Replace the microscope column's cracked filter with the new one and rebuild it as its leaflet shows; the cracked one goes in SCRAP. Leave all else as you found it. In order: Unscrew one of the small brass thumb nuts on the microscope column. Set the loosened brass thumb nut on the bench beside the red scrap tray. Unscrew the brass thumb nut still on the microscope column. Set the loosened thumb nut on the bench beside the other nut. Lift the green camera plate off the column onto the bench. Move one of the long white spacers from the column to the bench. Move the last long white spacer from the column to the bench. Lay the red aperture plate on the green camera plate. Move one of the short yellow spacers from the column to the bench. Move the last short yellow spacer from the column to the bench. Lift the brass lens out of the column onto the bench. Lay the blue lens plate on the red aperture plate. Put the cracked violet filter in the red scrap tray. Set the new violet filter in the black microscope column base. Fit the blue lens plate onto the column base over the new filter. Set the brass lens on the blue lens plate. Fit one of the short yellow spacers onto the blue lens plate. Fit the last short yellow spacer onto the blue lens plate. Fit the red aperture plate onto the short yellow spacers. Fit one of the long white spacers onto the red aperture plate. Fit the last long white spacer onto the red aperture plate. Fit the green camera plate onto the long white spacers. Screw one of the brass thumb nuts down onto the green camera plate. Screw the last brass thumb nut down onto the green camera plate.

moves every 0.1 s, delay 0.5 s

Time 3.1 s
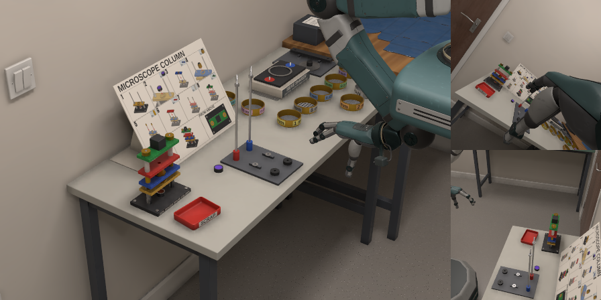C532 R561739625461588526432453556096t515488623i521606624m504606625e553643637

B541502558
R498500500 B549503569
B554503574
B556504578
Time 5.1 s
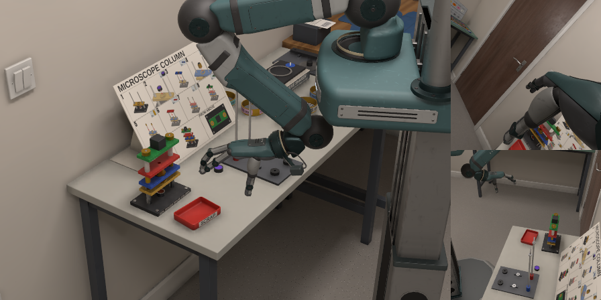C532 R495739603453588502412453513096t515488623i521606624m504606625e482643608

R493500508500503498500
R485500518500506496500
R475500529499509494500
R468500537499511493500
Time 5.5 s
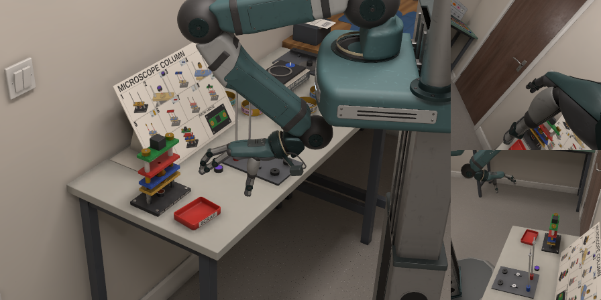C532 R495739603453588502412453513096t515488623i521606624m504606625e482643608

R464499542499512492500
R463499544498511492500
R464499544498510491500
R464499544498508491500
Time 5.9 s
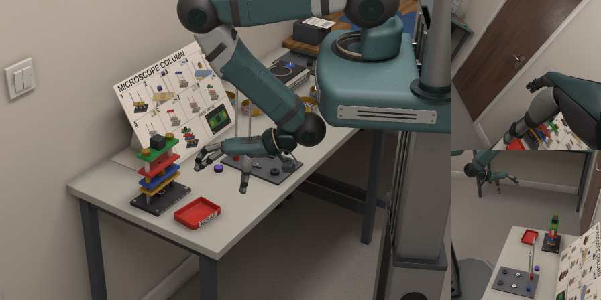C532 R490740609458591505411458519096t515488623i521606624m504606625e482636615

R464499544498507491500
R464499544498507492500
R465499544498506492500
R464500545497505492500
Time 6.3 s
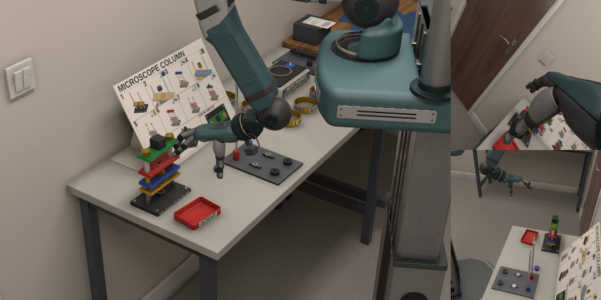C532 R475740627469595508411469534096t515488623i521606624m504606625e486617627

R464500545497505492500
R464500544497504492500
R465500544497504492500
R467500542497503492500
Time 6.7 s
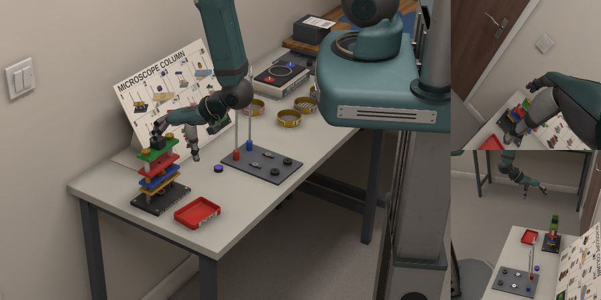C532 R459740647483598507412482544096t515488623i521606624m504606625e492606634

R473500535497503494500
R480499525498502496500
R490500513
hold
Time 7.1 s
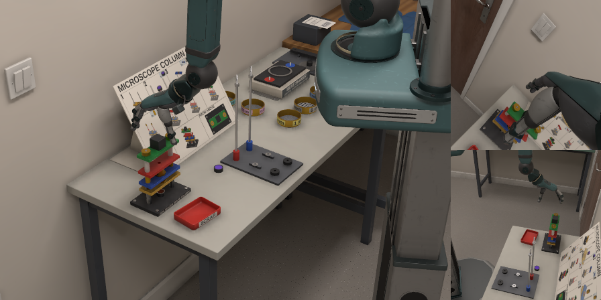C532 R446740662493600503413493550096t515488623i521606624m504606625e495604639

hold
R501500500
hold
hold
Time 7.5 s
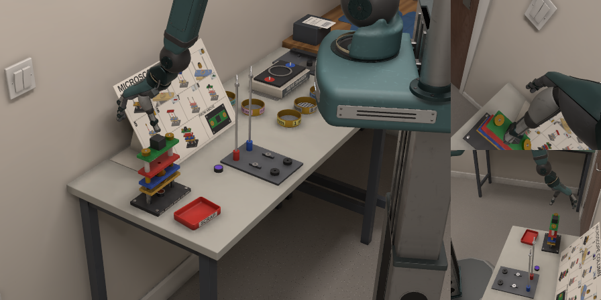C532 R437740673500600500415500552096t515488623i521606624m504606625e496608642

Ri501500500m501500500
Ri502500500m502500500
hold
Ri502500500
hold
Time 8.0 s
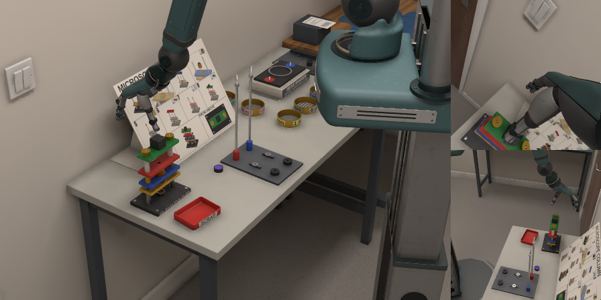C532 R438740673500600500415500552096t515488623i523605624m505606625e496608642

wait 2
R500506495500499500500t500505501i500493501m500494500
R500515490500498500500t500511501i500492501m500488500
R500530490t500508501i500493501m500488500
R500541493500499500500t500506500i500495500m500495500
R501539497t500506501m500498500
R500528500t501522501i499489501m500491500
R496514503t500508501i500497501m500496500
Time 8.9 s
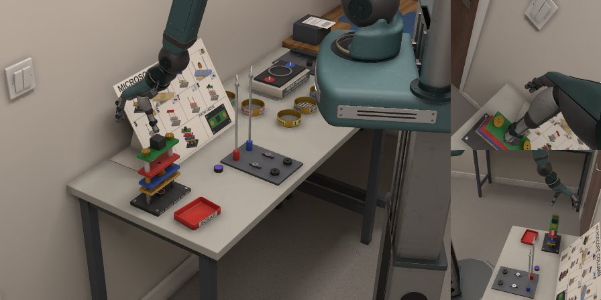C532 R438744671500600500414500551088t515496624i524598625m506598625e495610642

R492505506t500518499i500491500m500490499
R493500511500501500500t499492499i500504499m501505500
R496500514500502500500t499494499
R495499515
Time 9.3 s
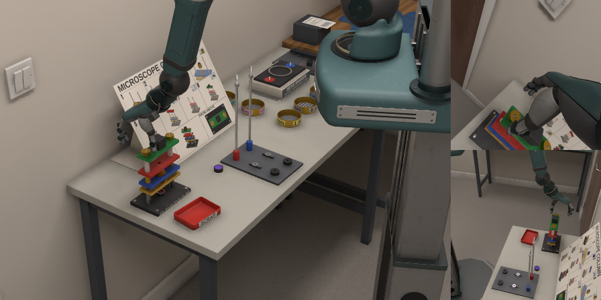C532 R438757670500600500414500550073t515504625i524593626m506593625e493623642

R494499512500501501500m500502500
R491498508t500503500
R489499504t502505501
R488499499500499500500t503506501
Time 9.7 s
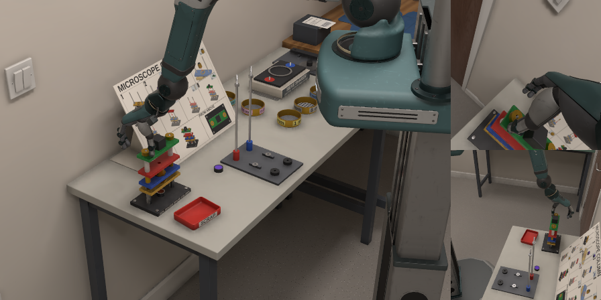C532 R436759673501600500414501551079t515498624i523591626m507591625e493626643

R488499495500498500500t506507501
R490499491500498500500t510508501
R495500489500499500500t514506502
R501500488500499501500t519503502
